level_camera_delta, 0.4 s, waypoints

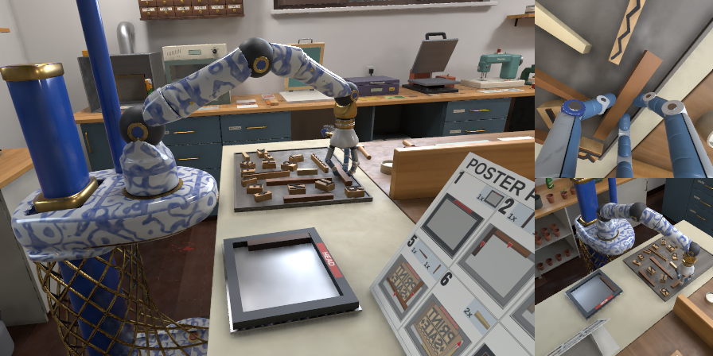R 234 421 1042, 1 100 -1, 100 0 10, 27, tips 0 -22 147, 18 12 146, -18 12 146. Base. Camera 452, -2 39 92, 100 4 0

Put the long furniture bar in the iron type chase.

R496471489500508500485t500505498i499498499m501497499
